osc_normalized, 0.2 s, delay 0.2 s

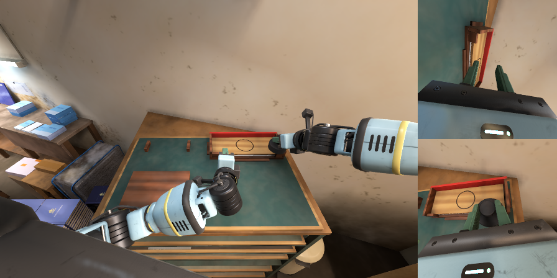R 666 -128 1001, 71 31 -64, 40 -92 0, 33. L 541 69 976, 93 17 -33, 32 5 94, 38. Base. Head 15 41. Camera 132 22 1422, 73 19 -66, 26 -97 0

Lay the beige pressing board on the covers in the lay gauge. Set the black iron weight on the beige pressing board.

[0.094, 0.249, -0.045, 0.000, 0.000, 0.000, 1.00, -0.134, 0.211, 0.100, -0.006, 0.049, -0.062, 0.31, 0.000, 0.000, 0.000, 0.000, 0.000]
